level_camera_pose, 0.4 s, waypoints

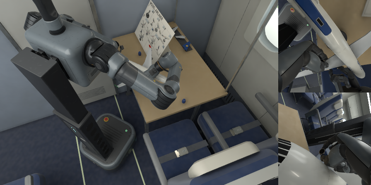R -27 973 721, -45 85 28, -68 -13 -72, 2, tips 18 39 121, 26 72 124, 6 45 63, -14 43 56. L -93 961 756, 82 17 -55, 18 -98 -4, 0, tips 16 -41 122, 24 -55 125, 6 -55 124, -14 -43 56. Base. Camera 1939, -5 84 55, 100 6 0
R493743430455585528432487428002t500500500i500500500m500500500r500500500 L477740439582517445518402496000t500500500i500500500m500500500r500500500 B500500500

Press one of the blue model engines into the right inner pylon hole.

R491743432454584528432487428000t508541471i495440461r500499501 L479740437582516444517401496000t511453465i497530483m500527482
